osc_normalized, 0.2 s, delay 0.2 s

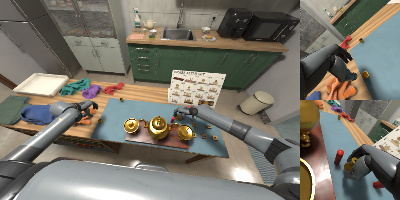R 521 -171 47, -17 18 -97, 71 71 1, 30, tips 17 23 123, 25 69 125, 6 70 125, -13 42 57. L 438 445 162, 1 1 -100, -100 3 -1, 46, tips 17 -16 124, 26 -78 125, 6 -78 125, -13 -40 67. Base. Camera 124 8 772, 60 7 -80, 11 -99 0

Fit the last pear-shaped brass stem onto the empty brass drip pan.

[0.001, 0.000, 0.004, 0.000, 0.000, 0.000, 0.70, 0.000, 0.000, 0.000, 0.000, 0.000, 0.000, 0.000, 0.000, 0.000, 0.000, 0.000, 0.000, 0.000, 0.000, 0.000, 0.000, 0.000, 0.000, 0.05, 0.000, 0.000, 0.000, 0.000, 0.000, 0.000, 0.000, 0.000, 0.000, 0.000, 0.000, 0.000, 0.000, 0.000, 0.000]
